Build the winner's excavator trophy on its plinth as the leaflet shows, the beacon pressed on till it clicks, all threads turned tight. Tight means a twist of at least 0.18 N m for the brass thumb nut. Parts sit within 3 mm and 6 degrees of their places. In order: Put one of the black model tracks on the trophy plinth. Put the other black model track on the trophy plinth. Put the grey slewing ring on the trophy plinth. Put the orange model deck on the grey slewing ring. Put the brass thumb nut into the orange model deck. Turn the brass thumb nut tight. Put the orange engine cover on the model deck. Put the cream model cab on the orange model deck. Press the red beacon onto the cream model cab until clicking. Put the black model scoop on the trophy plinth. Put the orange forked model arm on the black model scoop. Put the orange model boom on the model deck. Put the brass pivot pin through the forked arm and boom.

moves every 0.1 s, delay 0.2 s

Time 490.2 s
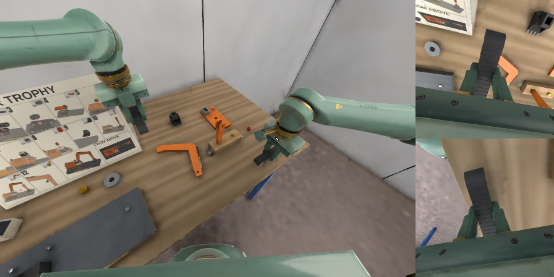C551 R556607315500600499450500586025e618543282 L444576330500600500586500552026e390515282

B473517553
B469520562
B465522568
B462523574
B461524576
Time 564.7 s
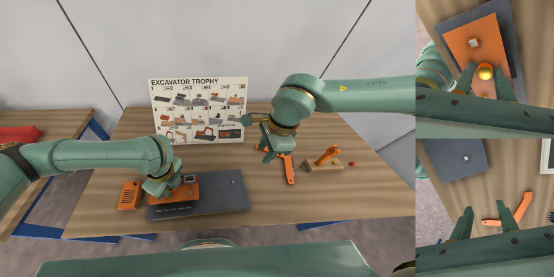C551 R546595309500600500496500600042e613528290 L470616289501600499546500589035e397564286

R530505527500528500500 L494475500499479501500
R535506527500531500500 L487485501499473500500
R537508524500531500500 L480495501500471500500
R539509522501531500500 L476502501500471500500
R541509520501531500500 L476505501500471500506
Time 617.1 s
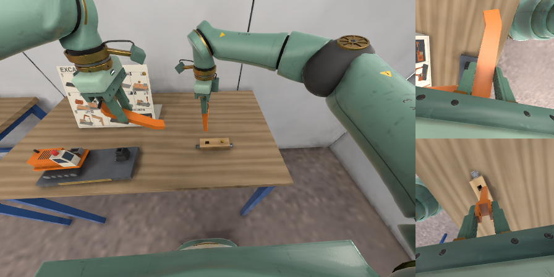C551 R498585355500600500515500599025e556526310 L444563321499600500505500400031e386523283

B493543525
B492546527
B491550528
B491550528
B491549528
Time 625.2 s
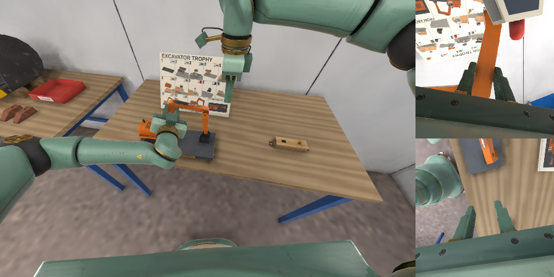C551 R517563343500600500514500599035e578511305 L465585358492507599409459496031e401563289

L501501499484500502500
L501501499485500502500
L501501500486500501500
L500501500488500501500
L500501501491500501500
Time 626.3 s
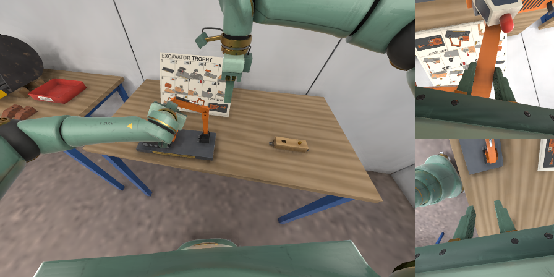C551 R517563343500600500514500599035e578511305 L465587358491545589412455513031e400553292

L502500499500500499500
L504501499500501498500
L503502500500501498500
L500502500
L499504500500500499500
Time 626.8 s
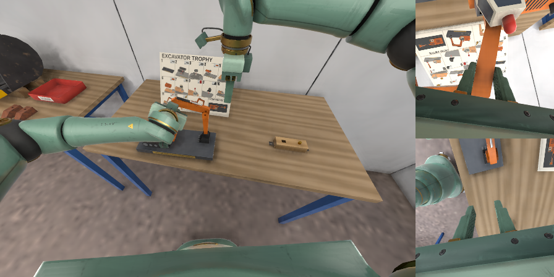C551 R517563343500600500514500599035e578511305 L466587358492545589411456514031e401554292

L499505499500500498500
L499503499
hold
hold
hold
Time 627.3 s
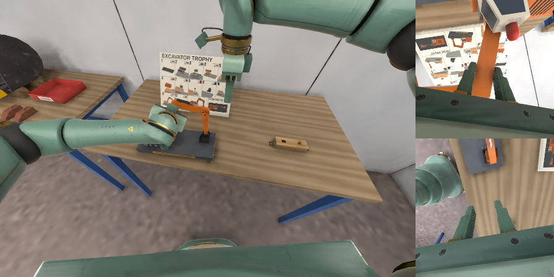C551 R517563343500600500514500599035e578511305 L466589358493545589410459514031e400554291

hold
hold
L499498500
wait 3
L499503499500500500500
L498506499500500499500
L498507500
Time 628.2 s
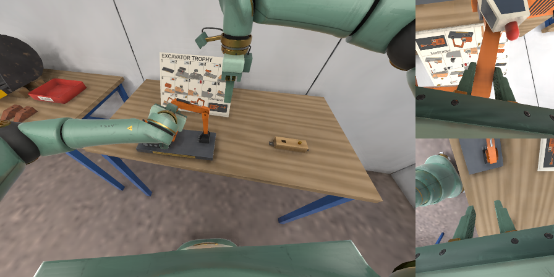C551 R517563343500600500514500599035e578511305 L466589358493546589410459514031e400554291

L498506500499500499500
L498505500
L499503499500499500510
hold
hold
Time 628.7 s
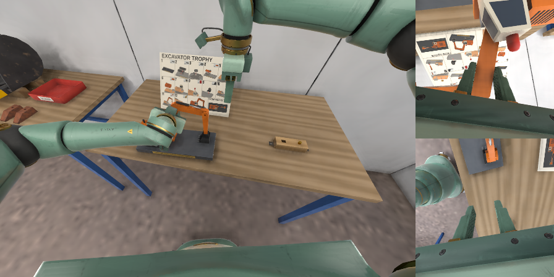C551 R517563343500600500514500599035e578511305 L465593358495546588409462515031e399556291

hold
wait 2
R514498500 L501493486
R530496501 L502486473499500499500
R544494502 L504482470491497494500e496493500
R550494503 L506482475483493489500e502486505
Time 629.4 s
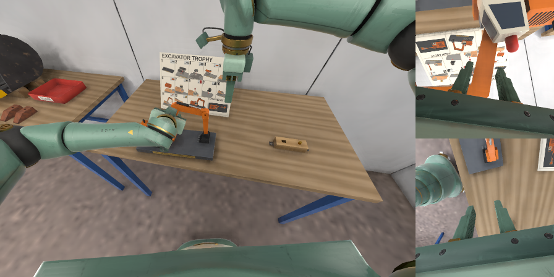C551 R519563343500600500514500599035e580511304 L465592356494546588409461514041e399556290

R543500503 L508480486477491487500
R531505502 L509478495474489486500
R516505501500500499500 L509476498474487487500
L509475499474486488500
L509474499474486489500
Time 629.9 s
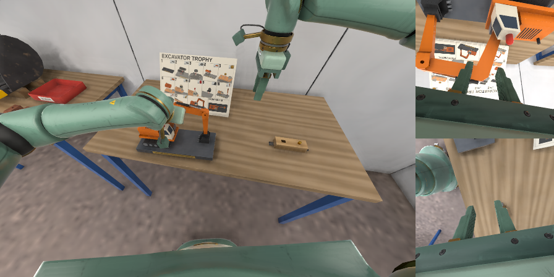C551 R540562344499600500514500599035e596511298 L468582346495573569402483510041e400548293

L509474498474485490500
L509473497473484492500
L509475497474484494500
L508484497478487496500
L506494497483490497500
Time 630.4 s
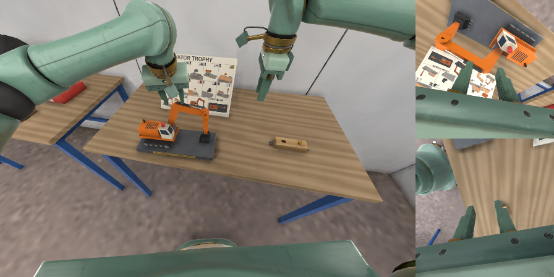C551 R542563344500600501514499599035e596512298 L473568346497597525401501485041e411530299

L503499498491494498500
L501500499
hold
hold
B501497497
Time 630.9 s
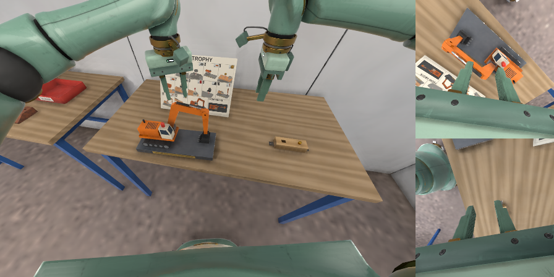C551 R542563344500600500514500599035e596511298 L475564345500600499405500469041e419523301

B503489488
B506477475
B509465461
B511456450
B512448442
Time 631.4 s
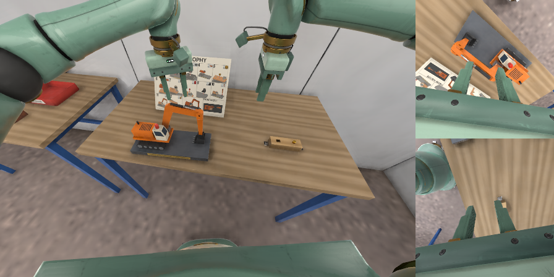C551 R542562344501600501514499599035e598511298 L475564345501600500405501469041e421523302

B513442436
B514438432
B515438431
B514440434
B513445440
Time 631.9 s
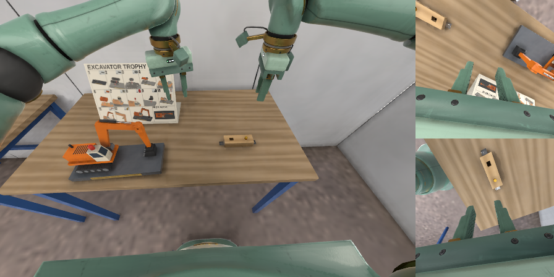C551 R542563344500600500514500599035e597511298 L475564345500600500405500469041e420523301

B511453448
B510461457
B507473470
B504486484
hold
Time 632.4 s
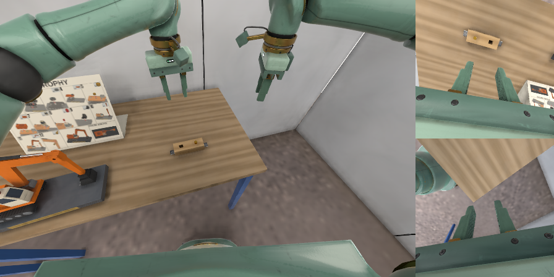C551 R542563344499600500514500599035e596512298 L475564345500600500405499469041e419523301

hold
hold
hold
hold
hold
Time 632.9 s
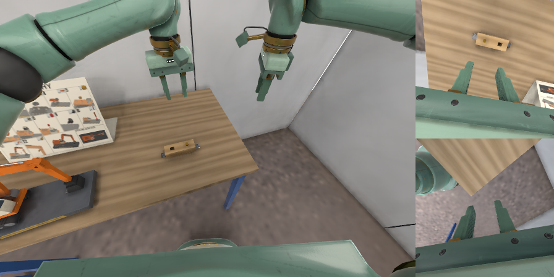C551 R542563344500600501514499599035e597512298 L475564345500600500405500469041e420523301

hold
L500514499
L501531499
L500546500
L500555499
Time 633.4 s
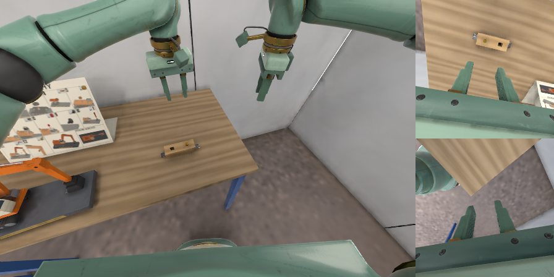C551 R542563344500600501514499599035e596512298 L475567345500600500405500469041e419525301

L500559499
L501559499
L501561499
L501558499
L500550498
